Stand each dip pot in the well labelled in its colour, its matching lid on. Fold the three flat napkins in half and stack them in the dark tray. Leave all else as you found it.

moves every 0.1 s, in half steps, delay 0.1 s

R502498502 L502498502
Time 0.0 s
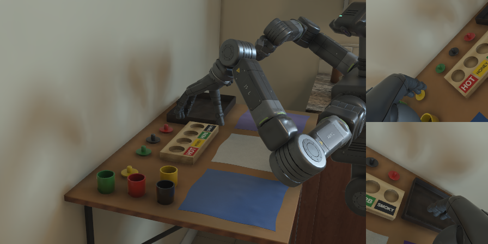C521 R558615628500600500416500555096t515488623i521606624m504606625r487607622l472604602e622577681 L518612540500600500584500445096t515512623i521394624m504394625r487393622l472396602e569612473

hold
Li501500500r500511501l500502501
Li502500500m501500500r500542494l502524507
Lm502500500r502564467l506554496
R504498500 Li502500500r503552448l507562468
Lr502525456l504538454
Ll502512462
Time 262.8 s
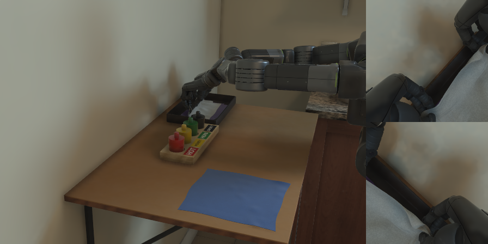C521 R525651702488599504403487521000t517545622i523558625m506557625r490543556l478542551e633607706 L513647661480598507580520443000t516460623i523446625m506447624r490457556l478459551e556589566

R512472495 L506478496500500498500
R514466495 L508474496498500498500
R516464493 L508472496
R516464495 L510474495500500496500
R516464495t500514494 L510474495
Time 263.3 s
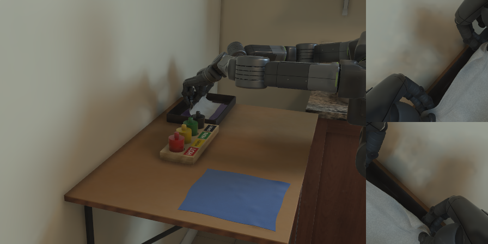C521 R528645701487599505403486521000t518545622i524558625m507557625r490543556l478542551e636604709 L515642661482598506580518443000t516460623i523446625m506447624r490457556l478459551e556586565

R514462493500500502500 L510472495500500496500
R514462493 L510472495
R518464493 L512472493498500498500
R520462493 L516470493498500496500
R523458489500500498500 L520466491
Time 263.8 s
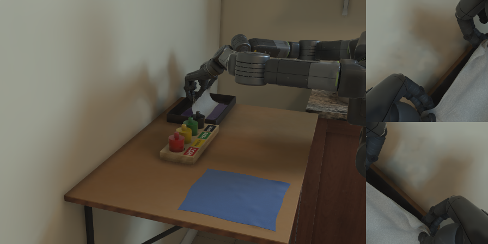C521 R532636701486599505403485521000t518545622i524558625m507557625r490543556l478542551e639601711 L517636660485599505581516443000t516460623i523446625m506447624r490457556l478459551e555583564

R527456489 L525462489498500496500
R533458486498500496500 L531462486498500496500e499470490
R537458484498500494500e517488511 L535460484498500494500
R537458484498500494500 L537458482498500494500
R539460482498500494500 L539462482498500494500
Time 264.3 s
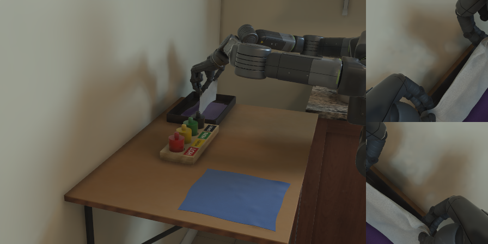C521 R539627698489599504403488521000t518545622i524558625m507557625r490543556l478542551e642598714 L525627657489599504581511443000t516460623i523446625m506447624r490457556l478459551e555577561

R539458484498500494500 L539458482500500494500
R543466480 L543466482
R547474479500500496500e514492507 L547474479498500496500e499478488
R551484477500500496500e529494512 L551484479498500496500e499480488
R553490479498500496500 L553490477498500496500
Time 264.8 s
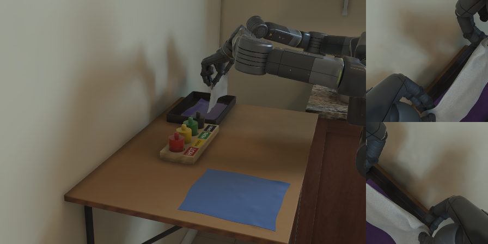C521 R550620694492600503403492521000t518545622i524558625m507557625r490543556l478542551e648595717 L535620653492600503581508442000t516460623i523446625m506447624r490457556l478459551e555571558

R553496479498500496500 L553496477498500496500
R551498479498500496500 L551498479498500496500
R547504479 L547504479
R541510482500500496500 L541510482500500498500
R531518484 L531518486500500498500
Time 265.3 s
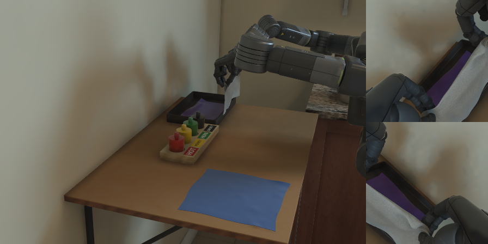C521 R561621690494600502402494521000t518545622i524558625m507557625r490543556l478542551e656594719 L547621649494600502582506442000t516460623i523446625m506447624r490457556l478459551e554571555

R521520489 L521522489
R514520493 L512522491
R510516495 L508516494
R506510494 L506508496
hold
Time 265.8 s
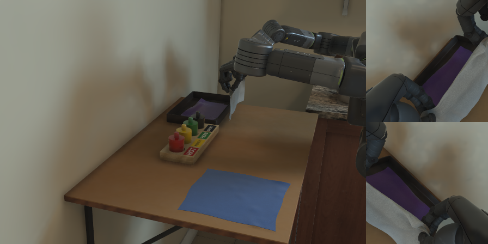C521 R565625689495600502402495521000t518545622i524558625m507557625r490543556l478542551e658596720 L550625648495600502582505442000t516460623i523446625m506447624r490457556l478459551e554573555

hold
hold
hold
hold
hold
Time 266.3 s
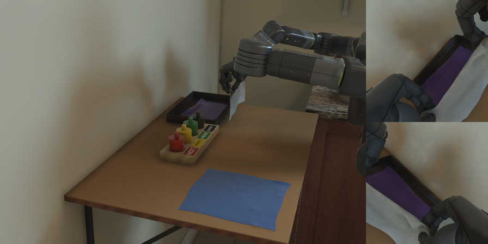C521 R565626688495600502402495521000t518545622i524558625m507557625r490543556l478542551e658596720 L550626648495600502582505442000t516460623i523446625m506447624r490457556l478459551e554573555

hold
hold
hold
hold
hold
R500504498 L500502498
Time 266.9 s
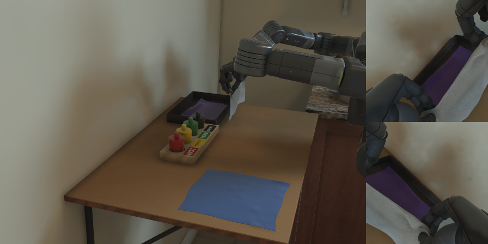C521 R565626688495600502402495521000t518545622i524558625m507557625r490543556l478542551e658596720 L550626648495600502582505442000t516460623i523446625m506447624r490457556l478459551e554573555

R498514498 L498506498e500500500
R498526500500500502500 L496512498e500502500
R496532500 L496514500502500502500e500504502
R496534500 L496516500
R494534500502500502500 L494516500
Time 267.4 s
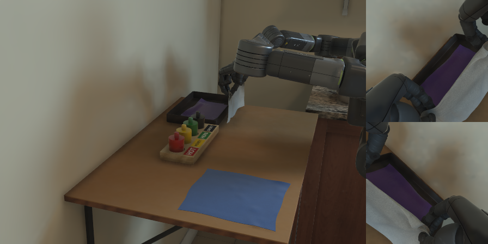C521 R564632689494600502402494521000t518545622i524558625m507557625r490543556l478542551e659599720 L549629648494600502582506442000t516460623i523446625m506447624r490457556l478459551e554574555

R490534501 L488518501500500502500
R484532503502500502500 L480518503
R478526505500500504500 L474518507500500504500
R474518507 L468514510
R472512507502500504500 L468514510502500504500
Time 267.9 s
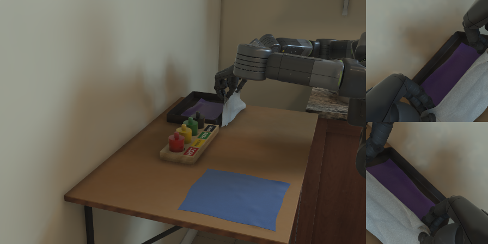C521 R559639690492600502403492521000t518545622i524558625m507557625r490543556l478542551e658602719 L544633650492600502582508443000t516460623i523446625m506447624r490457556l478459551e553577557

R472512509 L468514510
R472512507 L466514510502500502500
R474512507500500502500 L467512512502500502500
R476510507502500504500 L468514510502500504500e503504510
R476510507502500504500 L470514510e503506510
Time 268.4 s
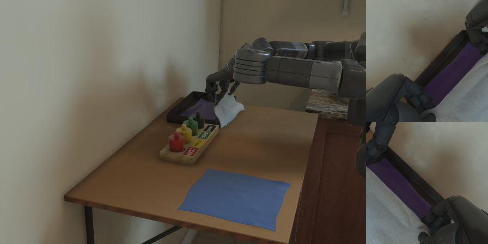C521 R553643693491600503403490521000t518545622i524558625m507557625r490543556l478542551e654604717 L536637653491600503581510443000t516460623i523446625m506447624r490457556l478459551e554580558

R476508507502500504500 L470512508502500504500
R476510507500500504500 L472514507502500504500
R476510505502500504500 L472514507
R478508505502500504500 L472516507502500504500
R478508507502500504500 L472516509
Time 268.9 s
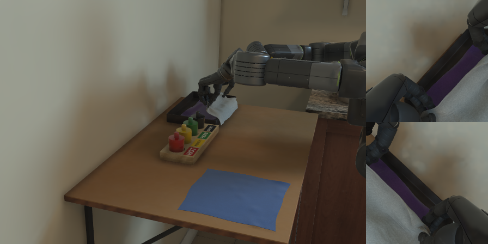C521 R547645695488599505403487521000t518545622i524558625m507557625r490543556l478542551e650606715 L528641656488599504581512443000t516460623i523446625m506447624r490457556l478459551e554583560

R478508507500500504500 L472514509502500504500
R478510505500500504500 L474514507
R480510505502500504500 L474514505502500504500
R480510505502500504500 L476516505500500504500
R480510505502500504500 L480514505502500506500
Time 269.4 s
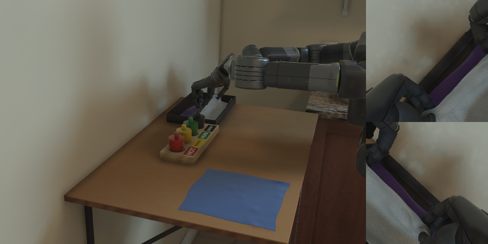C521 R541648697485599505403484521000t518545622i524558625m507557625r490543556l478542551e648607714 L522645658485599505581515443000t516460623i523446625m506447624r490457556l478459551e555587563

R482510505502500504500 L482516505
R482510505 L482514503502500504500
R482508503502500504500 L482514505
R482506503 L484510503502500504500
R484506505 L486510505e505504512
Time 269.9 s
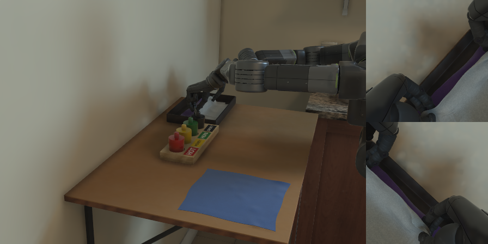C521 R537651699483598506404482520000t518545622i524558625m507557625r490543556l478542551e645609712 L517649660483598506580518443000t516460623i523446625m506447624r490457556l478459551e556590565

R484504505500500502500 L486508503
R484502505 L484506505500500502500
R484500505502500502500 L486506503
R484500505 L486506503500500502500
R484498503500500504500 L488504503502500502500
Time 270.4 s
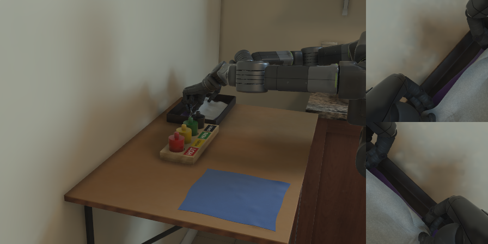C521 R532652701482598507404481520000t518545622i524558625m507557625r490543556l478542551e642609711 L514651661481598506580519443000t516460623i523446625m506447624r490457556l478459551e557591567

R486498503 L486502503
R488498503500500502500 L488500501
R492498500 L492500500
hold
hold
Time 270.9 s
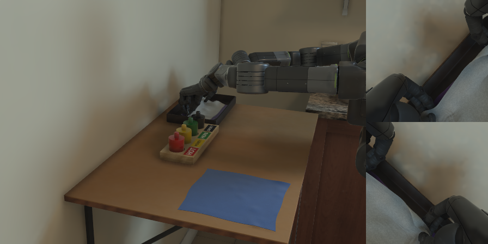C521 R530653701480598507404479520000t518545622i524558625m507557625r490543556l478542551e640609709 L511652662481598507580520443000t516460623i523446625m506447624r490457556l478459551e557592569

hold
R498498498t500513494
R496498500t499508497i498493498m499494497r500499502l500499501 L500498498t501489496i499506498m500504498r500501502l500501501
R494498500t498496500i499500499m499501499r500496504l501498503 L498498498t500499500i500499500m500498500r500502506l501501503
R494496500t498490502i499502500m499503500r500498508l501498507 L498498498t499505502i501495501m501494501l501502507
R494496500t498483503i500508501m500509501r500499507l501499504 L498496498t499508502i501493501m501492501l500501505
R494496500t498489502i500505501m500505501r500500505 Li501495500m501494501r500500502l500501503
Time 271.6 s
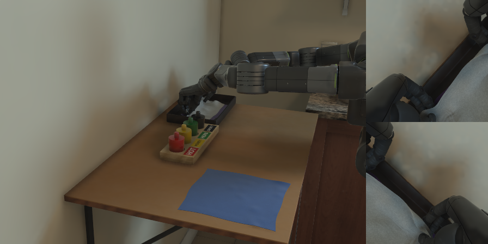C521 R528653702480598507404479520005t516539623i523559625m506559624r490540562l479540556e639609709 L510652662481598507580520443003t515462624i523443625m506444625r490459561l479460555e557592569

R494498500t499490501i500508501m500507501l500500502 L498496498t500506500i500495500m500495500r500500502l500500502
R494498500t500498500i500501500m500501500r500500502 L498498500t500502500i500499500m500499500r500500502
R494496500t500494500i500506500m500506500r500500501 Lt500503500i500496500m500497500r500500502
R494496498t500499500i500501500m500501500l500500501 L498498498i500498500r500500502l500500502
R494496498t500494500i500506500m500506500l500500501 Lt500504500i500496500m500496500r500500502
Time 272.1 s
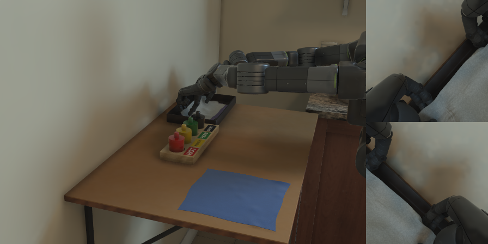C521 R527653703481598507404480520026t515526625i524567626m506567625r490540566l479539558e637609708 L510652663481598507580520443017t515469625i524437625m507437625r490459564l478461558e557592570

R494496498t500499500i500501500m500501500 L498496498t500502500i500498500m500498500
R494496500t500493500i500506500m500507500 L498498498t500503500i500497500m500497500
R494496500i500505500 L498498500
L500496498
R500492498 L502492498
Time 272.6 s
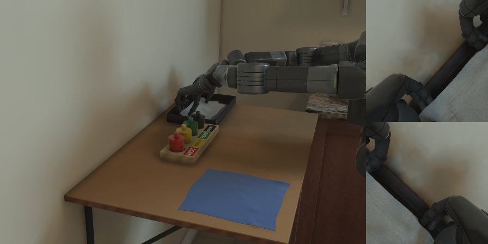C521 R525653703480598507404479520040t515520625i524574626m506574626r490540566l478539559e636609707 L509652663481598507580520443025t514473625i524433625m507433625r490459566l478461560e558592570

R500486498 L500486496
R500480498 L500482498
R500478500 L500480498
R500476498 L500478498
R498476500 L500476498
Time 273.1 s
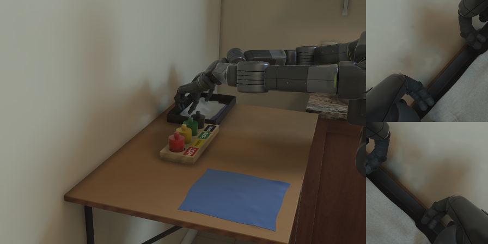C521 R525649703480598507404479520041t515519625i524575626m506575626r490540566l478539559e636607708 L509649663481598507580520443025t514473625i524433625m507433625r490459566l478461560e557591570

R498474498 L500476498
R498480498 L502480498
R500484496 L502486496
hold
R502494498 L500496496
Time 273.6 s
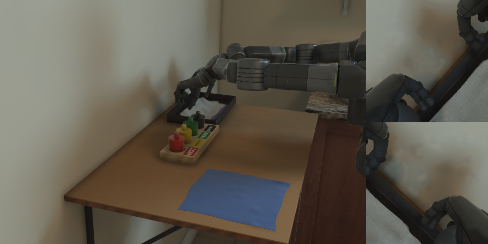C521 R524645703480598507404479520042t515519625i524575626m506575626r490540566l478539559e635605708 L509645663481598507580520443025t514473625i524433625m507433625r490459566l478461560e557589569

hold
hold
hold
R502494500502500502500t500496500i500504500m500504500
R504492504t500490500i500510500m500510500
R506492508502500504500t500485500i500515500m500515500
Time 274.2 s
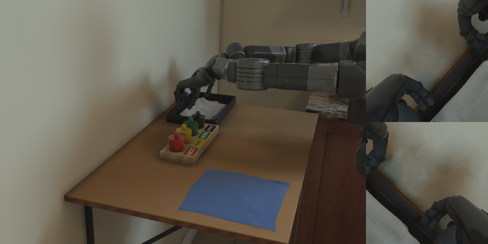C521 R524645704480598507404479520045t515517625i524577626m506577626r490540566l478539559e636605708 L508645663481598507580520443025t514473625i524433625m507433625r490459566l478461560e557589569

R506492508502500504500t500482500i500517500m500517500
R506492508502500506500t501483500i500517500m500517500
R504492508t501485499m500514500
R506494508500500504500
R506496506502500504500t500496499i500503499
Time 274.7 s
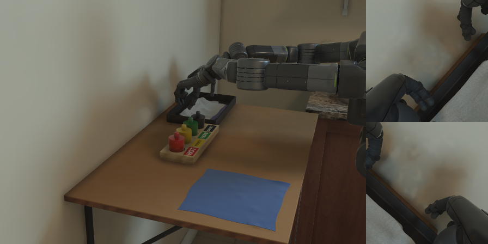C521 R525643707477597508405475520095t515492624i524601626m506602626r490540566l478539559e638605710 L508645663481598507580520443025t514473625i524433625m507433625r490459566l478461560e557589569

R506498506502500506500
R506498504
R508500504502500504500
R508500504502500504500
R510504503502500506500
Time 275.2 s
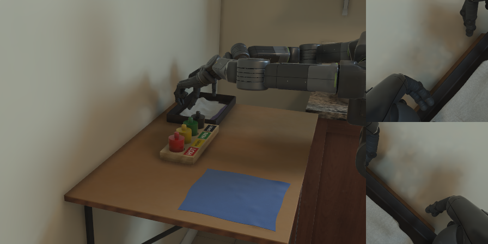C521 R526644708473596510406472519096t515490624i524602626m506604626r490540566l478539559e641606711 L508645663481598507580520443025t514473625i524433625m507433625r490459566l478461560e557589569

R510504503
R510508501502500504500
R508506502502500504500
R510506501502500506500
R510504501
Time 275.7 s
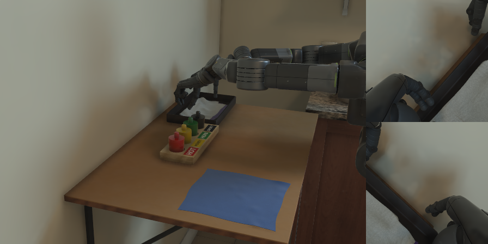C521 R528646710470595511407468519096t515489624i524602626m506604626r490540566l478539559e644608712 L508645663481598507580520443025t514473625i524433625m507433625r490459566l478461560e557589569

R506504500
R502500498500500502500
hold
hold
hold
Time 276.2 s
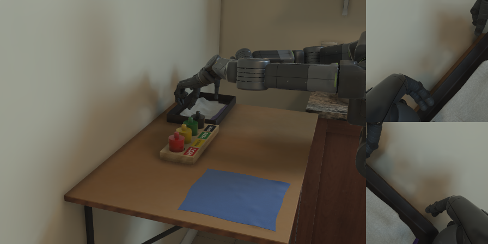C521 R529647710468594511408466519096t515489624i524602626m506604626r490540566l478539559e645609712 L508645663481598507580520443025t514473625i524433625m507433625r490459566l478461560e557589569

R504502502
R506506506500500498500
R508510508
R506508506500500498500
R506508502500500498500
R504508500
